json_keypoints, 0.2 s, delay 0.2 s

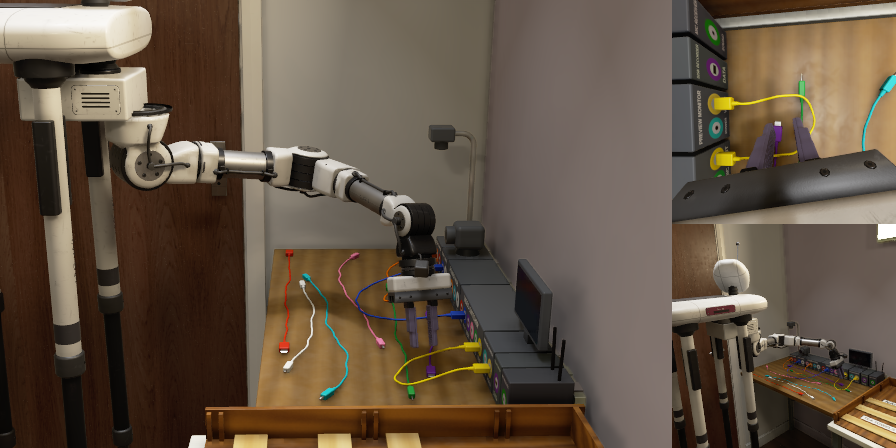R 790 -231 79, 7 -34 -94, -98 -20 0, 26. Base. Camera 590 -1668 728, 2 96 -28, 100 -2 1
{"arm": {"points": [781.4, -190.3, 191.9, 812.9, -226.7, 79.6, 767.9, -236.1, 79.4]}, "base": [0.0, 0.0, 0.000]}

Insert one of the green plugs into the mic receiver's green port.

{"arm": {"points": [774.8, -235.9, 177.8, 793.6, -280.0, 65.5, 747.9, -275.3, 65.3]}, "base": [0.2, 0.0, 0.000]}
